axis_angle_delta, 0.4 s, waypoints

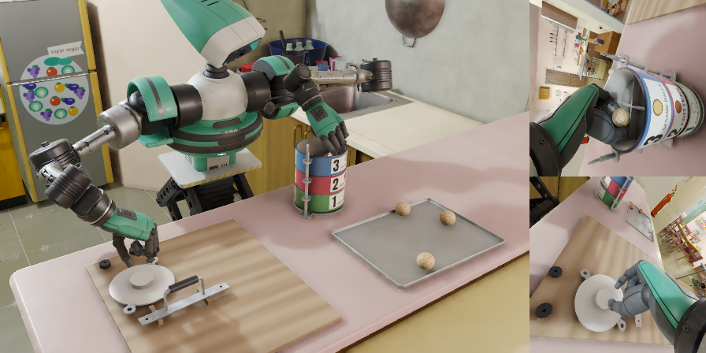R 494 -410 80, -1 1 -100, 21 98 1, 12, tips 15 27 125, 15 66 125, 6 43 74, -10 40 66, -22 39 60. L 407 157 141, 14 43 -89, -95 31 0, 23, tips 15 -21 124, 15 -74 126, 6 -44 70, -10 -41 63, -22 -40 57. Base. Camera 1362 -645 701, -76 47 -45, 53 85 -1

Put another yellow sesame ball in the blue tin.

right gripper: 1.2; thumb: 0.0 0.0 0.0; index: 0.0 0.0 0.0; middle: 0.0 0.0 0.1; ring: 0.0 0.0 0.0; little: 0.0 0.0 0.0
left position: 0.0 0.1 2.4; rotation: -0.50 0.87 -0.02 0.3; gripper: 2.5; thumb: 0.0 0.1 0.0; index: 0.0 -0.2 0.0; middle: 0.0 0.0 0.1; ring: 0.0 0.0 0.0; little: 0.0 0.0 0.0
base: 0.0 0.0 0.0
